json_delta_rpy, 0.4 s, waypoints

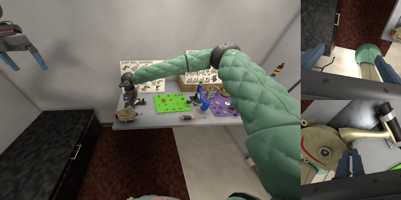R 690 92 897, 0 0 -100, 90 -43 0, 8. L 603 499 1233, 0 0 -100, 0 -100 0, 110. Base. Head -4 41. Camera 128 -2 1426, 75 -5 -66, -7 -100 0

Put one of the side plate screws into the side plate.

{"right": {"position": {"x": 0.2, "y": -0.4, "z": -13.1}, "grip": 0.00}, "base": {"forward": 0.0, "left": -0.1, "turn_left": 0.0}}
